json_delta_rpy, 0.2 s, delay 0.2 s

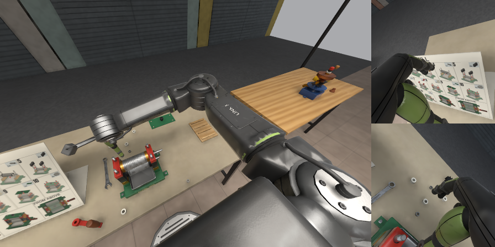R 493 91 966, 0 0 -100, 97 22 0, 96, tips 15 -10 124, 23 103 125, 7 104 126, -10 40 66, -22 39 59. L 414 336 1153, 0 0 -100, -83 -56 -1, 96, tips 15 10 123, 24 -103 125, 6 -104 125, -10 -40 66, -21 -40 59. Base. Head -28 47. Camera 93 -35 1423, 60 -32 -73, -47 -88 0

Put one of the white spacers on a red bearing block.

{"right": {"position": {"x": 32.0, "y": -6.6, "z": -33.6}, "rotation": {"roll": 0.6, "pitch": -0.1, "yaw": 5.0}, "grip": 0.63, "thumb": {"thumb_x": 0.1, "thumb_y": 6.2, "thumb_z": 0.8}, "index": {"index_x": -0.1, "index_y": -7.6, "index_z": 0.6}, "middle": {"middle_x": 0.0, "middle_y": -9.6, "middle_z": 0.7}}}
